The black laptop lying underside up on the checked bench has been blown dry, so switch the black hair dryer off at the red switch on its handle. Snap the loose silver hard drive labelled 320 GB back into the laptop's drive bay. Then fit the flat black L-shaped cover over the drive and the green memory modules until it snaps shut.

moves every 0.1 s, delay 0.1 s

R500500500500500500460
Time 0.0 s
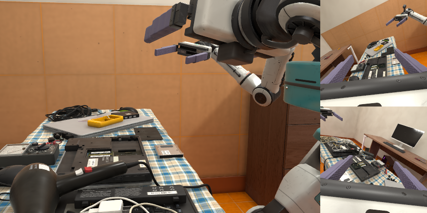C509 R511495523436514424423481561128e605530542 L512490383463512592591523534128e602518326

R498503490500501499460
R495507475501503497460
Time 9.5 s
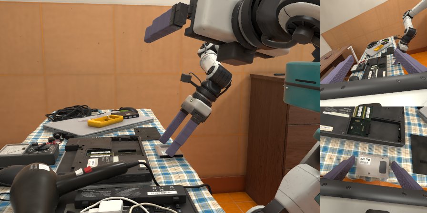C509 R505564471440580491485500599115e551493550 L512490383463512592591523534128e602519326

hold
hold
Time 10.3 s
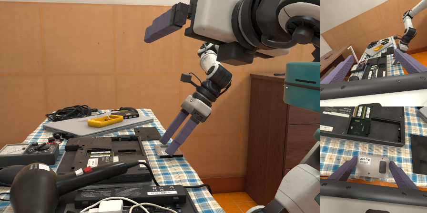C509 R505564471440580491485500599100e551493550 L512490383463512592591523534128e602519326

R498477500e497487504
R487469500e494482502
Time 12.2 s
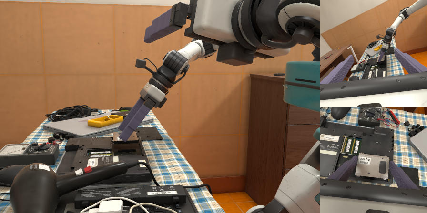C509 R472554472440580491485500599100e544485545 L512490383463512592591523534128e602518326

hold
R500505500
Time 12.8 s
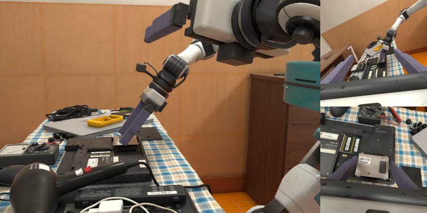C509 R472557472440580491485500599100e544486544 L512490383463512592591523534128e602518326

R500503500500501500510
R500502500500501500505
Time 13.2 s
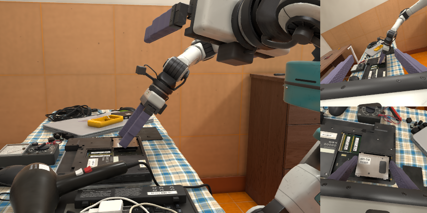C509 R472558472440580492486500599100e544487544 L512490383463512592591523534128e602518326

hold
hold
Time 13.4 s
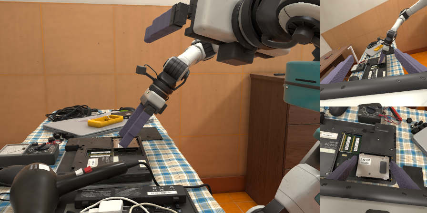C509 R472558472440580491486500599104e544487544 L512490383463512592591523534128e602518326

R500499502
R500496502
R500492502
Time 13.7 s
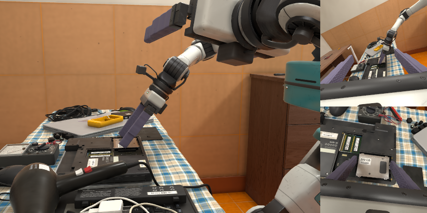C509 R472558472440580491486501599104e544487544 L512490383463512592591523534128e602518326

hold
R500498499
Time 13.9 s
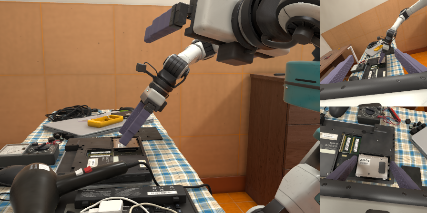C509 R472556472440580491486500599105e544486545 L512490383463512592591523534128e602518326

hold
R500499500500500500460
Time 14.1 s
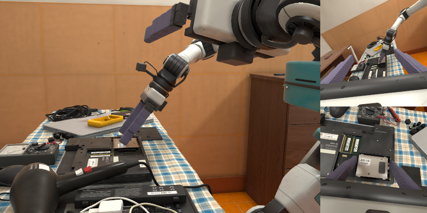C509 R472556472440580491486500599105e544486545 L512490383463512592591523534128e602518326

R500499500500500500460
R500500500500500500460
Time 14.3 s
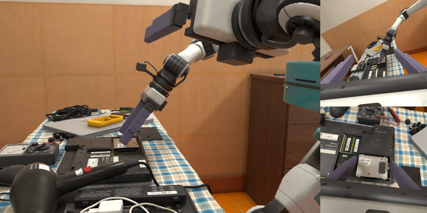C509 R472556472440580492486500599103e544486545 L512490383463512592591523534128e602518326

R500500499500500500460
R500500500500500500460
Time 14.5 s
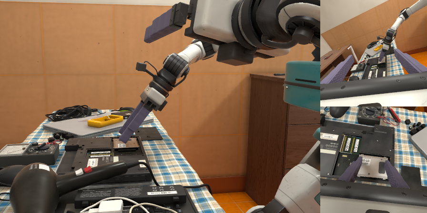C509 R472556472440580492486500599060e544486545 L512490383463512592591523534128e602518326

hold
hold
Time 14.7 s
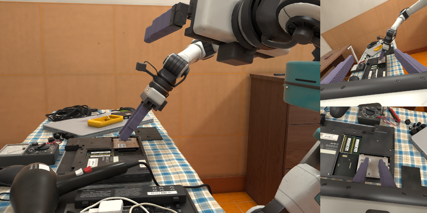C509 R472556472440580492486500599030e544486544 L512490383463512592591523534128e602518326

hold
R500502500
R501506500
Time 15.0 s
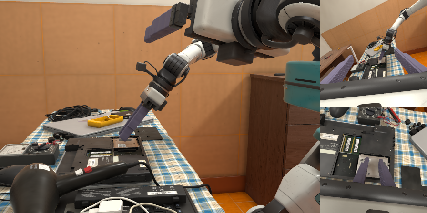C509 R472556472440580492486500599030e544486545 L512490383463512592591523534128e602518326

R501509500
R500511500
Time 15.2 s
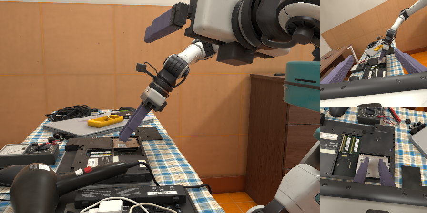C509 R472557472440580492486500599030e544487544 L512490383463512592591523534128e602518326

R500512500
R501518500
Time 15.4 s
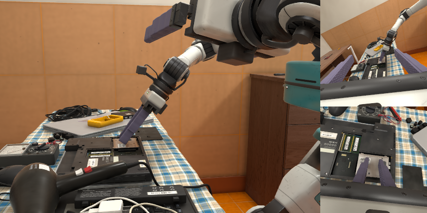C509 R472558472440579491486500599030e544488544 L512490383463512592591523534128e602518326

R501521501
R501521500
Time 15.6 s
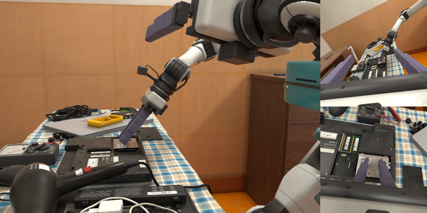C509 R472558472439578492486500599030e544488544 L512490383463512592591523534128e602518326

hold
hold
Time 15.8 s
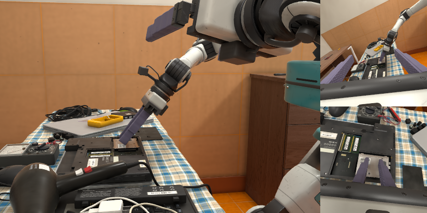C509 R472558472438578491486500599030e544488544 L513490383463512592591523534128e602518327

R501504502
R502489507500499497540e501488507
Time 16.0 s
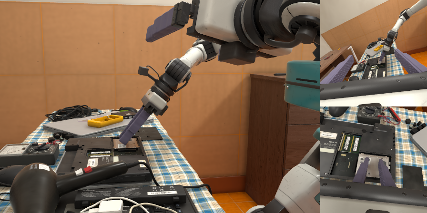C509 R472558472438578491486500599030e544489544 L512490383463512592591523534128e602518327

R505477521500500500540
R507472533500500502540
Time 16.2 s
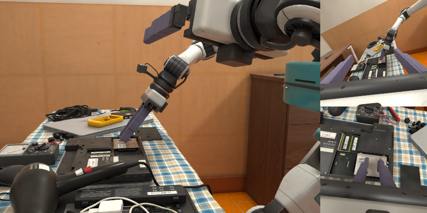C509 R473555475440579491486500599030e545487546 L512490383463512592591522534128e602519326

R509484543500499501540
R510495547500499501537
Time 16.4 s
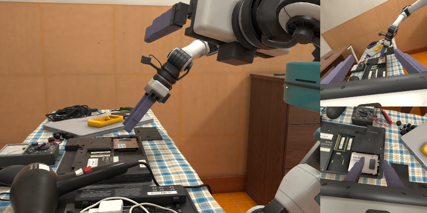C509 R475550483438578491486500599067e549483552 L512490383463512592591523534128e602518326

R510504547
R509509544
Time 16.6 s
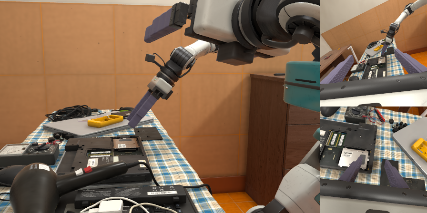C509 R477549494438578491485500599079e557480560 L512490383463512592591523534128e602518326

R508511537499500501500
R506511529
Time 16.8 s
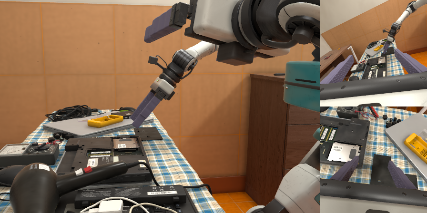C509 R479552503438578491485500599093e564478565 L512490383463512592591523534128e602518326

R504507516
R501503505
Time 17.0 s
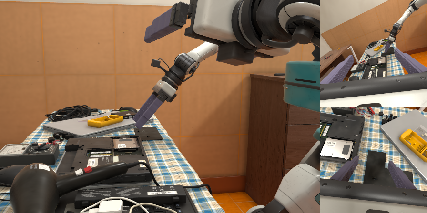C509 R480554509437577490485500599093e569477568 L512490383463512592591523534128e602518326

R500501501
hold
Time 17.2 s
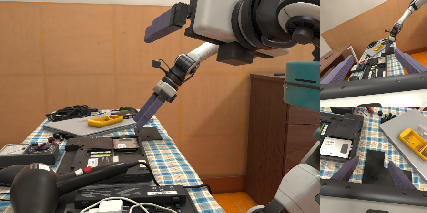C509 R481554509437577490485500599093e570476569 L512490383463512592591523534128e602518326

R499501500501500500496
R495508501
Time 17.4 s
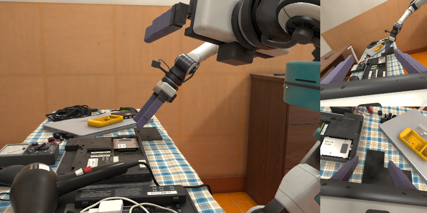C509 R481554509437577490485500599093e570476569 L512490383463512592591523534128e602518326

R491516503500500500500
R491520503e491506494
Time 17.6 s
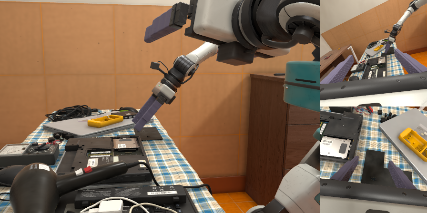C509 R479557510437577491485500599089e569477568 L512490383463512592591523534128e602518326

R493519501e493504496
R496515501
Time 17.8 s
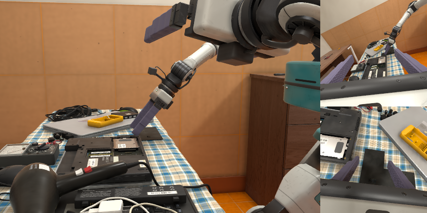C509 R477561510437577490485500599089e567478567 L512490383463512592591523534128e602518326

R500512500
R500506500
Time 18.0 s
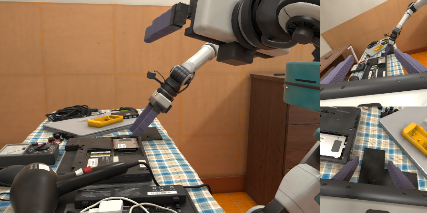C509 R477564510437577490485500599089e566480566 L512490383463512592591523534128e602518326

hold
hold
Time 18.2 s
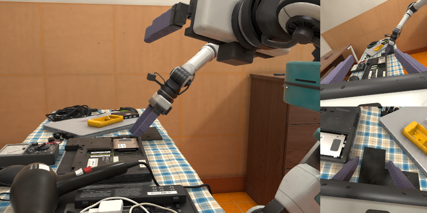C509 R477565510437577490485500599089e566480566 L512490383463512592591523534128e602518326

R500500500500500500480
hold
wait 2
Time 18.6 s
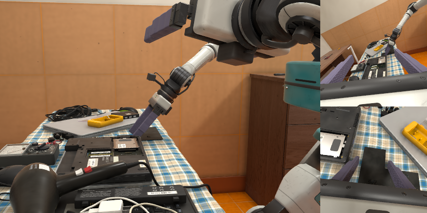C509 R477565510437577490485500599085e566480566 L512490383463512592591523534128e602518326

hold
hold
R500500500500500500491
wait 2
R500489500
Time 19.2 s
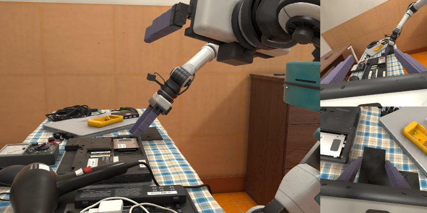C509 R477565510437577490485500599074e566480566 L512490383463512592591523534128e602518326

R500477499
R498468493
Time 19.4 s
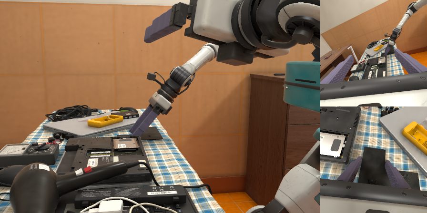C509 R477563510437577490485500599074e566480566 L512490383463512592591523534128e602518326

R496466484
R493476470
